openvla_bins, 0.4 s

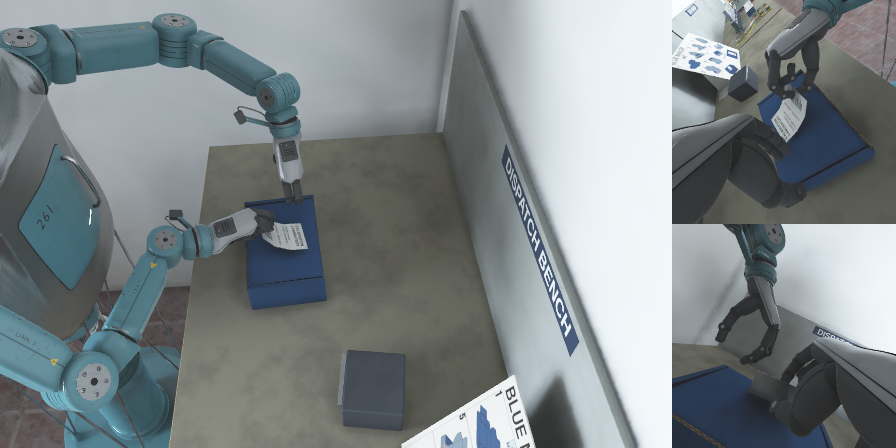R -142 12 1203, 55 16 82, 76 -49 -42, 0, tips 19 39 106, 20 50 108, 7 45 63. L -105 -82 1266, -3 45 89, -29 -86 42, 44, tips 15 -17 124, 21 -76 126, 4 -76 125. Base. Camera 1046, -3 -65 -76

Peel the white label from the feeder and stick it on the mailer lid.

153 108 107 131 156 116 0 128 128 128 128 128 128 128 128 128 128 124 130 128 128 128 116 128 128 128 128 128 128 128 128 128 128 128 128
